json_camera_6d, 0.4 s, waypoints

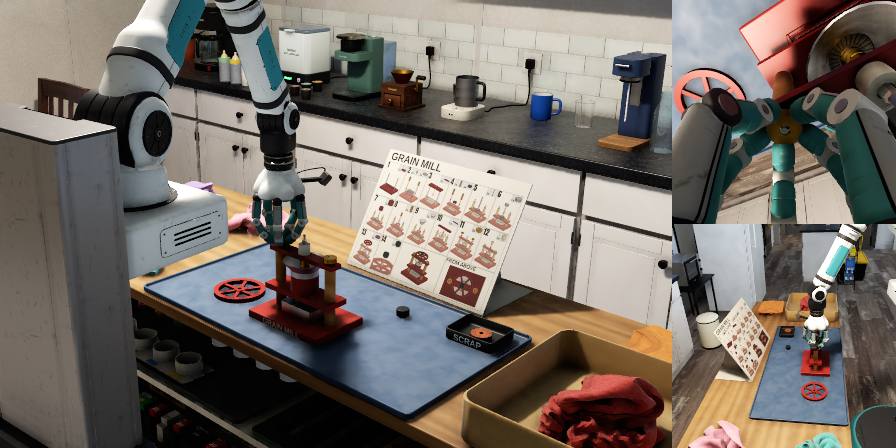R -116 26 1786, 0 94 33, -61 26 -75, 21, tips 0 -18 146, 19 -5 146, 11 15 146, -11 15 146, -18 -5 146. Base. Camera 804, 0 -94 -34
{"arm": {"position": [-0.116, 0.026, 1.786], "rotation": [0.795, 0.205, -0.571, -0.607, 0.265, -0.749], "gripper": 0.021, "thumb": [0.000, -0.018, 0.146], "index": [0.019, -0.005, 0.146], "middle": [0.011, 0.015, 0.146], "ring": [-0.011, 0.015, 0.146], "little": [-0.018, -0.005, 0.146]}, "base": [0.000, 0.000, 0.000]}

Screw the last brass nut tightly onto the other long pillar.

{"arm": {"position": [-0.116, 0.026, 1.786], "rotation": [0.291, 0.320, -0.902, -0.957, 0.093, -0.276], "gripper": 0.006, "thumb": [0.000, -0.005, 0.139], "index": [0.000, -0.001, 0.135], "middle": [-0.001, 0.000, 0.135], "ring": [0.001, -0.001, 0.135], "little": [0.001, -0.002, 0.135]}, "base": [0.000, 0.000, 0.000]}
